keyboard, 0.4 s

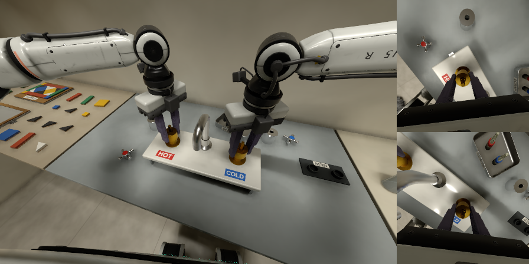R 127 332 236, 0 100 0, 98 0 21, 40. L -93 332 305, 0 100 0, 64 0 77, 40. Base. Camera 442, 0 73 69, 100 0 0

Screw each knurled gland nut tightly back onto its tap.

R> e50 x14 L> s1 e50 x13
